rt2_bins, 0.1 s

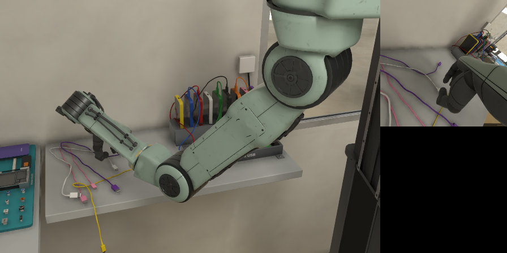R 506 -482 898, 9 -8 -99, -65 -76 0, 6, tips 22 38 129, 24 74 130, 8 53 89, -14 48 79. Camera 285 672 1612, -2 -88 -47, -100 2 -1

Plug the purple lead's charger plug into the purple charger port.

0 128 131 130 128 128 154 241 128 128 128 128 128 128 128 128 128 128 128 128
